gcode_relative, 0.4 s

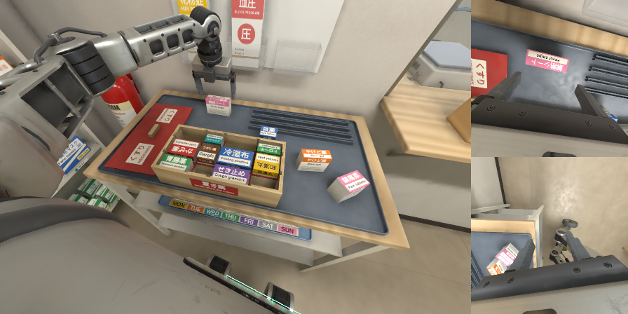R 288 -350 196, 0 -1 -100, -90 -43 0, 62. L 588 306 116, 17 2 -99, 17 -99 0, 107. Base. Head 23 52. Camera 109 30 451, 57 24 -79, 40 -92 0

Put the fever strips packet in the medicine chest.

T2 G91 G1 X24.7 Y16.0 Z-12.8 A0.0 B-0.8 C0.0 S107.1
